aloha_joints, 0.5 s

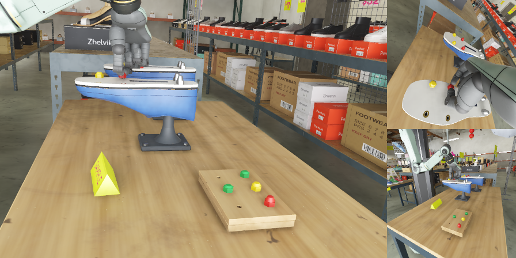R joints -69 6 112 27 -105 -57, 146 421 161, 10 -10 -99, -72 68 -14, 3, tips 22 40 129, 24 72 131, 8 53 89, -13 49 80. Torso joints 721. Base. Camera 932 64 297, -77 56 -29, 57 82 6
[-1.202, 0.109, 1.961, 0.480, -1.832, -0.997, 0.03, 0.022, 0.040, 0.129, 0.024, 0.072, 0.131, 0.008, 0.053, 0.089, -0.013, 0.049, 0.080, 0.721, 0.000, 0.000, 0.000]

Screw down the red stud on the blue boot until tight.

[-1.272, -0.006, 2.099, 0.227, -1.641, -0.411, 0.00, 0.023, 0.045, 0.126, 0.026, 0.063, 0.127, 0.008, 0.052, 0.086, -0.013, 0.049, 0.076, 0.721, 0.000, 0.000, 0.000]
